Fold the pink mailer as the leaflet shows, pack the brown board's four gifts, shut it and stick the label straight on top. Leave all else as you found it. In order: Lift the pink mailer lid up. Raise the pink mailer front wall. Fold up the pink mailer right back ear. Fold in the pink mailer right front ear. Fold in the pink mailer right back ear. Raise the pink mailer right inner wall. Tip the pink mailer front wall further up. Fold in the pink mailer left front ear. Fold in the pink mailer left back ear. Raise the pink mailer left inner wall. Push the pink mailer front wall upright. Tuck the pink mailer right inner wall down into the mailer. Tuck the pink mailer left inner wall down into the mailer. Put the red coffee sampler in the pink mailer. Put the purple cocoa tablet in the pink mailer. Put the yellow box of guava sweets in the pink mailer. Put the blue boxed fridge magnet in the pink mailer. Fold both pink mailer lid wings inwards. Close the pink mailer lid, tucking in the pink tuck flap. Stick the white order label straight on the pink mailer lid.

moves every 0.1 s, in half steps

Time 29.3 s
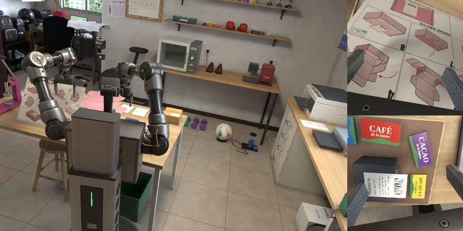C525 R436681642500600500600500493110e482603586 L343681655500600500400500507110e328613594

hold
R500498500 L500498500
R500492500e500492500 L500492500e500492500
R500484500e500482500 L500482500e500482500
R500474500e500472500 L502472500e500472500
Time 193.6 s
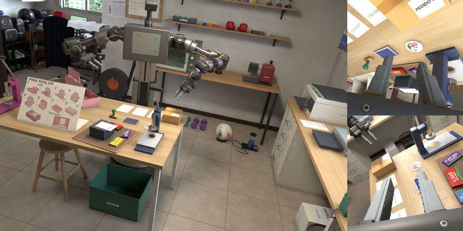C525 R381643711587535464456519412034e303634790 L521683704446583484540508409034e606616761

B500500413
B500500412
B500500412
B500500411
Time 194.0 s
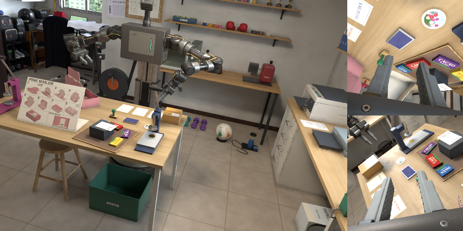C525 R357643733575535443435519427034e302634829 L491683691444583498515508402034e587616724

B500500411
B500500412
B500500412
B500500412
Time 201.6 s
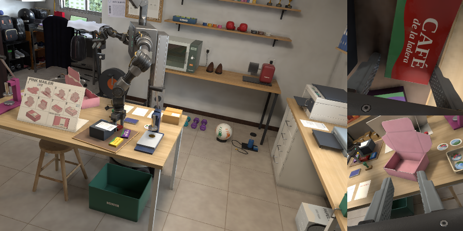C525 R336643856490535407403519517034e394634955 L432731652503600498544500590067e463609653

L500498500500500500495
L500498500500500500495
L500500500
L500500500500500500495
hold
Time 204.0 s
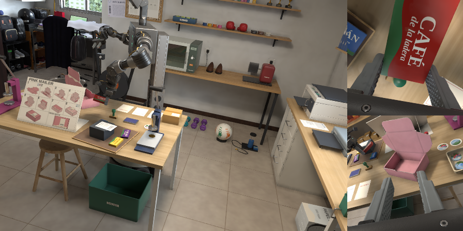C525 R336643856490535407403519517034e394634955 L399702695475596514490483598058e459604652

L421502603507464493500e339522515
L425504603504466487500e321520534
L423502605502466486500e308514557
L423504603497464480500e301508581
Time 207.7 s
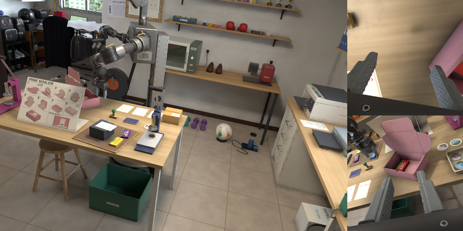C525 R335643856490535407403519517034e394634955 L387703714500600508416496553076e411608663

L580500399500480498500e630480443
L578500401500480498500
L580500401498480498500
L580500399496478499500
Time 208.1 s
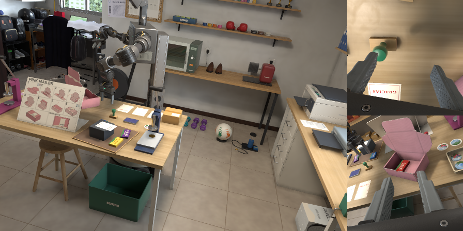C525 R335643856490535407403519517034e394634955 L403703694500600507409497540076e439604653

L580500401492478499500
L578498401490480499500
L578500399490480499500
L578502399488480500500
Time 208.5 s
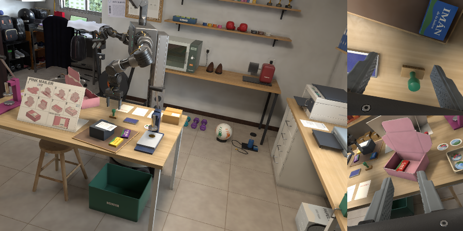C525 R336643856490535407403519517034e394634955 L420703673499600501403499526076e465602652

L580506401486478500500
L578508403486478500500
L578512401484480500500e580494524
L580514399482480502500
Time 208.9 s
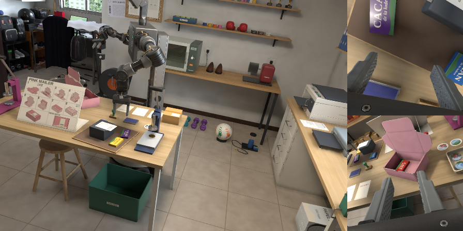C525 R336643856490535407403519517034e394634955 L436705652500600490401501512076e483599656

L578516401482480502500
L575514408482480502500
L547508441488488502500
hold
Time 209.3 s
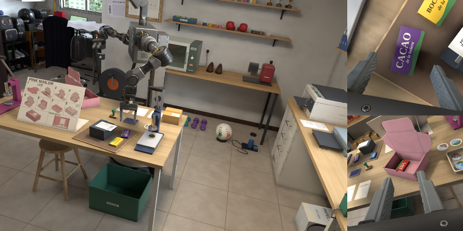C525 R336643856490535407403519517034e394634955 L449707637500598481400500500076e494598660

hold
hold
hold
hold
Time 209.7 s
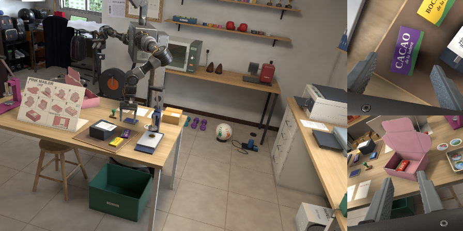C525 R335643856490535407403519517034e394634955 L448707637500598480400500500076e494598660

L494538515
L489576526500502500500
L488598518500504500500
L494592501502504502497
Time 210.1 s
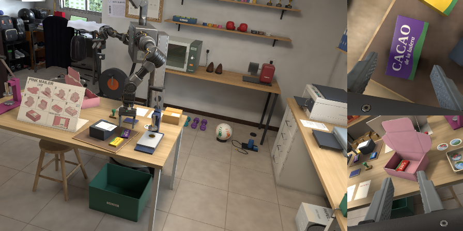C525 R335643856490535407403519518034e394634955 L446722640500598481400500502076e483601656

L499572496
L501542496
L502518498
L500504500
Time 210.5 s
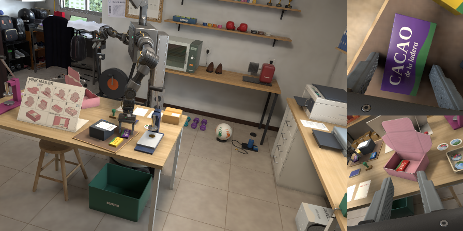C525 R336643856490535407403519517034e394634955 L446731640499598482400500503073e473605653

hold
L500500500500500500495
L500500500
L500500500500500500495
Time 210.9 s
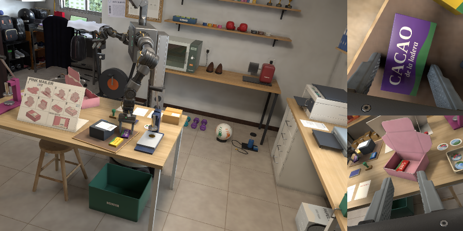C525 R336643856490535407403519517034e394634955 L446731640499598482400500503063e473605653

hold
L500500500500500500495
hold
L500500500500500500495
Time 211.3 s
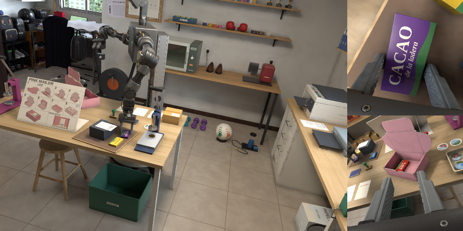C525 R335643856490535407403519517034e394634955 L446731640499598482400500503053e473605653

hold
L500498500500500500495
hold
L500500500500500500495
hold
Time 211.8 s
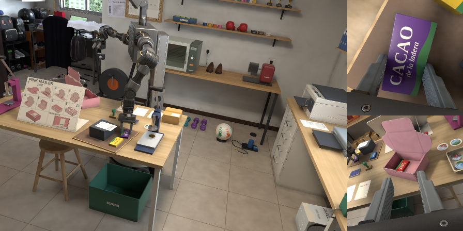C525 R336643856490535407403519517034e394634955 L446731640499598482400500503050e473605653

L500500500498500500495
hold
L500500500500500500504
hold
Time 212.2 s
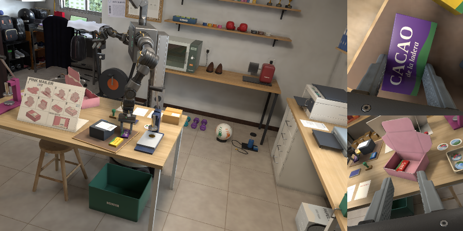C525 R336643856490535407403519517034e394634955 L446731640499598481400500503049e473605653

hold
L500480502
L500456502
L500418502e571466515
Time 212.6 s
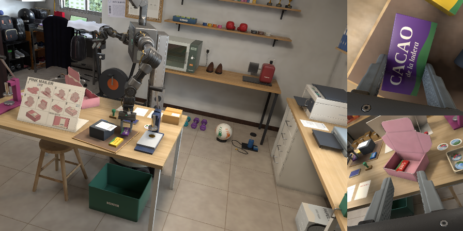C525 R335643856490535407403519517034e394634955 L446725640499598481400500503049e477603654

Re502498502 L500390502e582456524
L490380513502502500500e574462525
L476392529506506501500
L447428555511512505500
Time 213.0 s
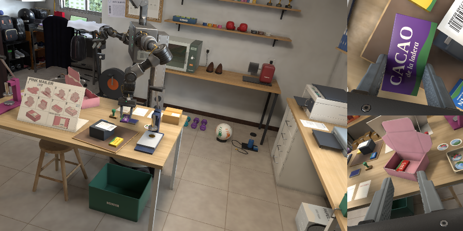C525 R336643856490535407403519517034e394633955 L443702644497599484400498505049e493595659

L426470580515516508500
L411494594517518510500
L414502596517520510500
L414504598515520510500
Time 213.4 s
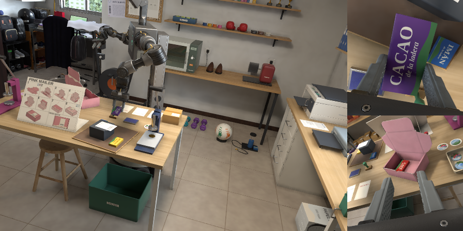C525 R335643856490535407403519517034e394633955 L426700663489599496402490518049e485597656

L416502598513518510500
L414502598511518509500
L415502594507520509500
L413502594505520507500
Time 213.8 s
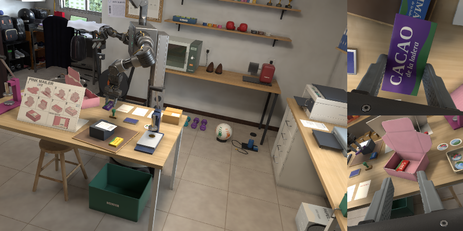C525 R336643856490535407403519517034e394633955 L408701683483598504406482530049e469602653

L414502598505518507500
L416502596503518506500e377528502
L416502598499518506500e364526512
L413502594497518504500e354524525
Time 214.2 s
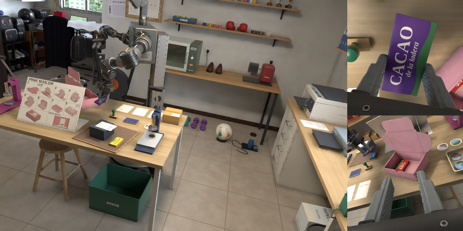C525 R336643856490535407403519518034e394634955 L390701702479598507412478542049e444608653

L414502598494518503500
L414502596492520499500
L416502596490518499500e337510578
L416502596488518498500e339498594
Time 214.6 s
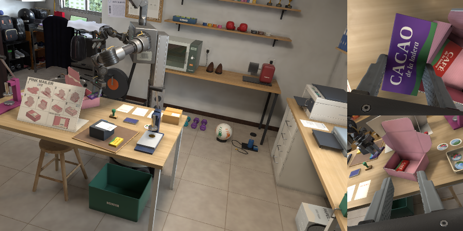C525 R335643856490535407403519518034e394634955 L372702722481598504418482555049e410612664

L416502596486518498500e349496611
L414502598483520496500e361494621
L418504595483520494500e376480631
L418510595483520492500e390480644
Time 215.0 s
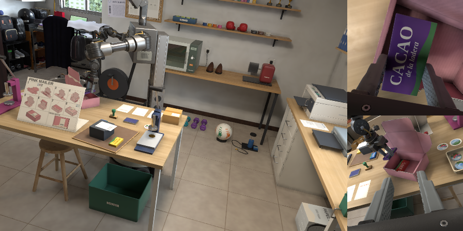C525 R335643856490535407403519518034e394634955 L354703742484599495426492567049e381610688

L415518594483518494500e410492647
L417528594487514496500e434514640
L425532587492508497500e455522621
L453522555e477518574
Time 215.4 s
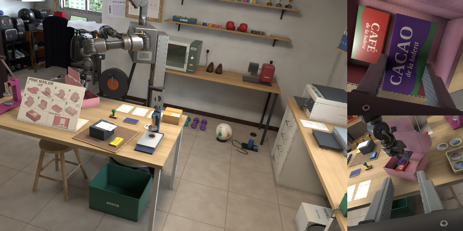C525 R335643856490535407403519518034e394634955 L338709761488599488432501573049e366611717

L482508518e493506525
hold
hold
hold
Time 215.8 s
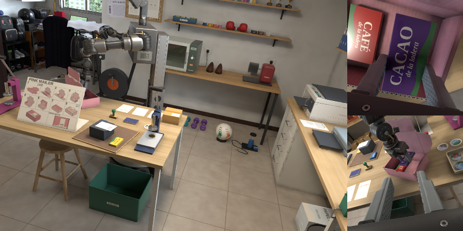C525 R336643856490535407403519517034e394634955 L337709761487598488432500573049e365612720

hold
L500538500
L502576498
L502598498
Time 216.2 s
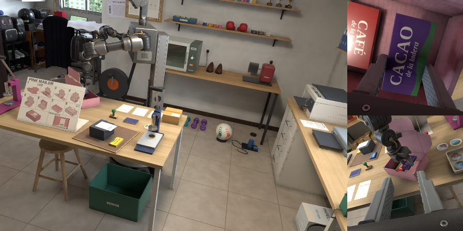C525 R336643856490535407403519517034e394634955 L337719761488599488432501573049e366617722

L500590498
L502568500
L502540500500500502515
L500518500
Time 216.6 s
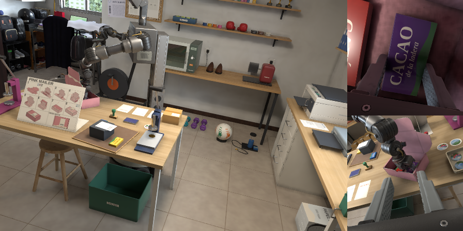C525 R335643856490535407403519517034e394634955 L337732761487598488432500573052e368627725

hold
hold
hold
hold
L502448502
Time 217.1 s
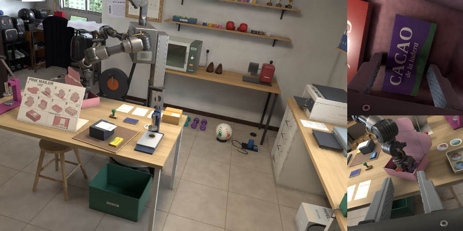C525 R335643856490535407403519517034e394634955 L337732761487598488432500573064e368628725

L506396503e484424474
L510370497
L521378487e490404467
L543412456504490499500e508418434
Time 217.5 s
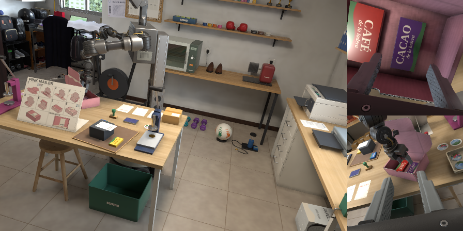C525 R336643856490535407403519517034e394634955 L339709760486598488432499573064e366611718

L569452424510480499500e533448395
L584480404516470500500e559484367
L587492398520464499540e580498356
L590500400522460499540e598506358
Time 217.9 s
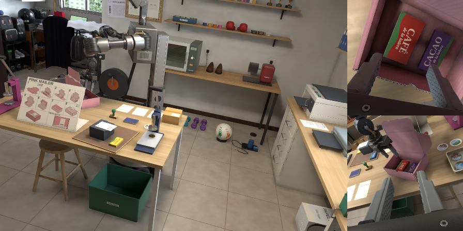C525 R335643856490535407403519517034e394634955 L355703743487599496419492559064e376605694

L588502402520460497540e612506366
L586500402518460498540
L586500402518460496500
L588500400518460496500
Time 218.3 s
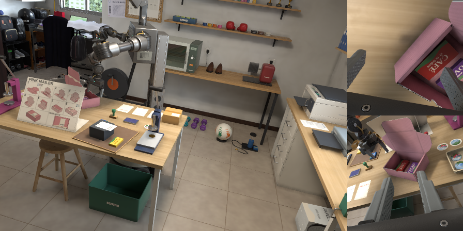C525 R335643856490535407403519517034e394634955 L373703723488599506406487532110e402606668

L584500400518460496500
L577500397515462494500
L571500394513462492500
L568500388511460492500e643480467
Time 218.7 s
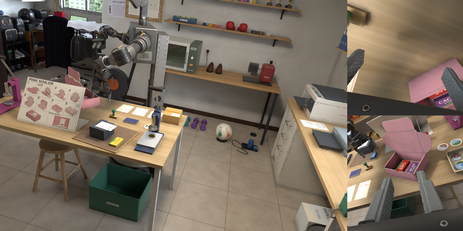C525 R336643856490535407403519517034e394634955 L389703701489598514401489503110e435605654

L566500388511462492500e627478481
L564500387509462493500
L564500387507462491500
L564500389505462491500
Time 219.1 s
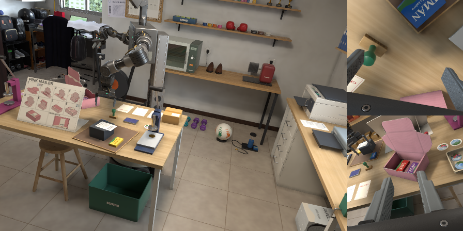C525 R336643856490535407403519517034e394634955 L403703678490598518403495474110e460602652

L564500387503460492500
L564500389501460492500
L564500387499460490500
L566500386497460490500
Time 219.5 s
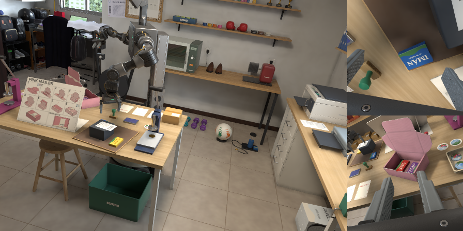C525 R336643856490535407403519517034e394634955 L417703655491598517415501448110e473600653

L564500387495462493500
L564504387495462493500
L562508389493462493500
L562516387493460493500
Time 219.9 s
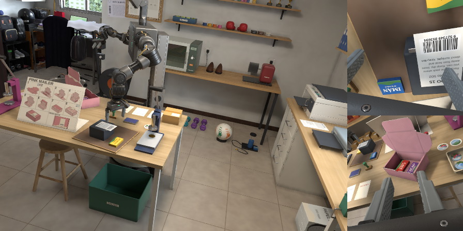C525 R336643856490535407403519517034e394634955 L430703631492599512432504426110e476600654

L562522387491460495500
L562526389489460495500
L557524398490462497500
L536516435494476499500
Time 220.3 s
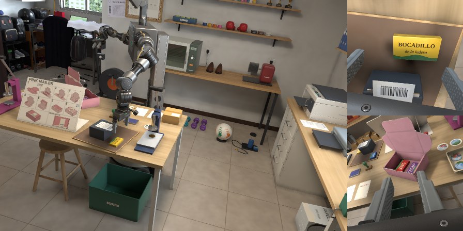C525 R336643856490535407403519517034e394634955 L443708609493600504456501410110e471603653

L515506474
L500500498498500498500
L498500502
hold
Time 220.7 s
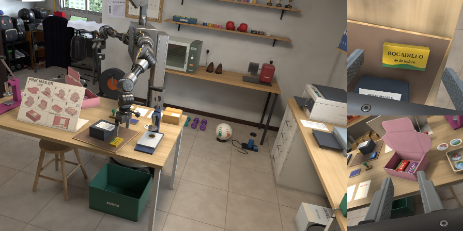C525 R336643856490535407403519517034e394634955 L445709606493600503460500408110e469603653

L496508501500498500500
L474534505500494502500
L455564510503488506500
L455586510503486506500
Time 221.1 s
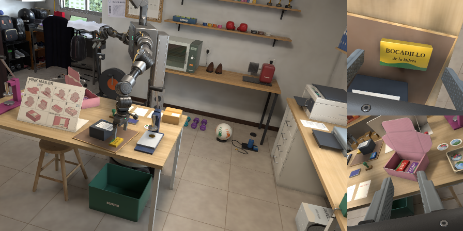C525 R336643856490535407403519517034e394634955 L440715607491600503464500407110e464607652

L469590506503486506500
L483572506
L494546503
L500518500
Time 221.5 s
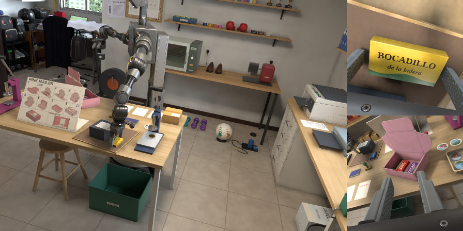C525 R335643856490535407403519517034e394633955 L436730608489599504470501405110e456618654

hold
hold
L500502500500500500495
hold
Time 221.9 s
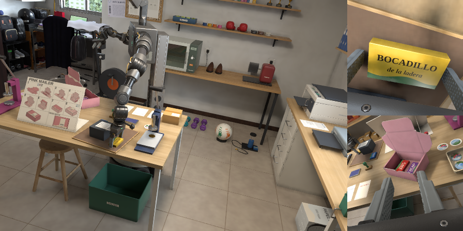C525 R335643856490535407403519517034e394634955 L436731608489599504470500405109e456619654

L500500500500500500495
L500500500500500500495
hold
L500500500500500500495
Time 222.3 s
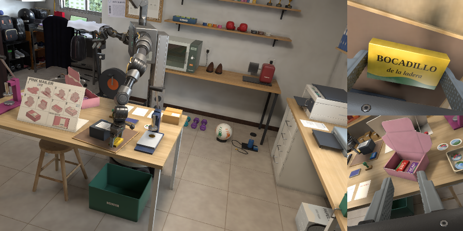C525 R336643856490535407403519517034e394634955 L436731608489599504470500405100e456619654

hold
L500500502500500500495
hold
L500500500500500500495
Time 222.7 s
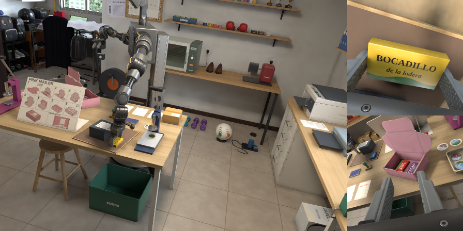C525 R336643856490535407403519517034e394634955 L436731608489599504470500405095e456619654

L500500500500500500504
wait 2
L508480497
L515460494
L519444491
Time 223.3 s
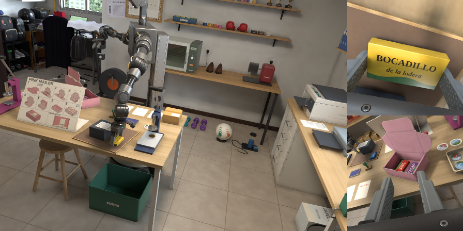C525 R335643856490535407403519517034e394634955 L437727607489599504470500405095e459616653

L516436496
L508412499
L499392506
L482400535502502500500
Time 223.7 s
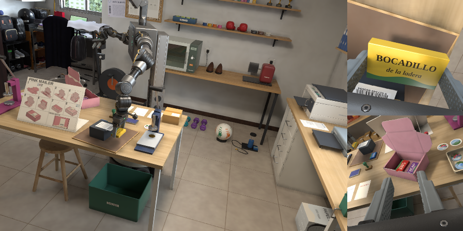C525 R335643856490535407403519517034e394634955 L439710607488599503470500405095e469604653

L465426569504504501500
L450460595506508501500
L444488608510512503500
L440502613512514502500
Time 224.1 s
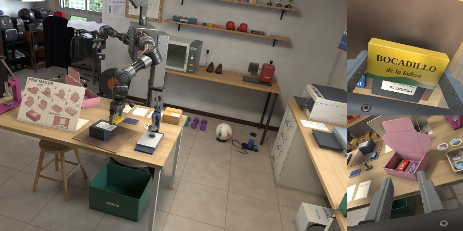C525 R336643856490535407403519517034e394634955 L430700624488599507465502406095e478599654

L440504613510514503500
L440504613508514503500
L442504614508514503500
L440502615506514503500
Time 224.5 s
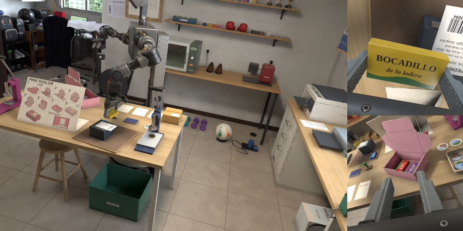C525 R336643856490535407403519517034e394634955 L418701647487598514455507411095e476599654

L440502613506514503500
L440504615504516503500
L442504612502514502500e442512491
L442502612500514502500e430514493
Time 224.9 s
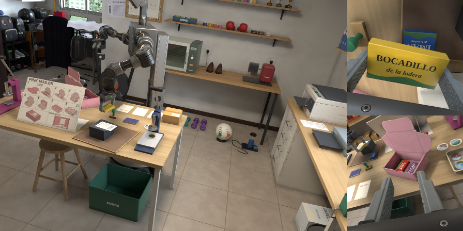C525 R336643856490535407403519517034e394633955 L406702671487598518446509416095e467602652

L440500613500514502500e417512495
L444502612498514502500
L440502613496516501500
L442504610494514501500
